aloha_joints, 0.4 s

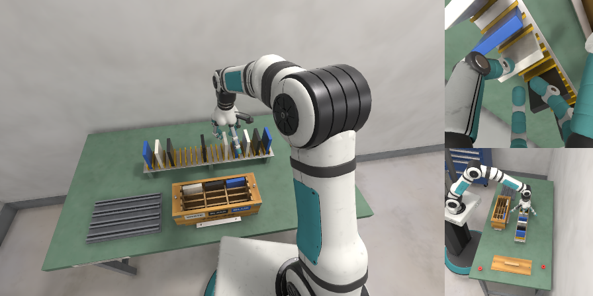R joints -26 29 93 0 58 -80, 574 250 209, 0 1 -100, -27 96 1, 28, tips 0 -22 147, 111 -36 131, 13 18 146, -13 18 147, -112 -36 130. Torso joints 667. Base. Camera 17 197 826, 61 7 -79, 12 -99 0
[-0.449, 0.509, 1.621, 0.008, 1.010, -1.401, 0.18, 0.000, -0.022, 0.147, 0.111, -0.036, 0.131, 0.013, 0.018, 0.146, -0.013, 0.018, 0.147, -0.112, -0.036, 0.130, 0.667, 0.000, 0.000, 0.000]

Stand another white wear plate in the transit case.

[-0.449, 0.541, 1.637, 0.008, 0.961, -1.400, 0.12, 0.000, -0.016, 0.147, 0.113, -0.037, 0.129, 0.010, 0.015, 0.147, -0.009, 0.013, 0.147, -0.113, -0.037, 0.129, 0.667, 0.000, 0.000, 0.000]
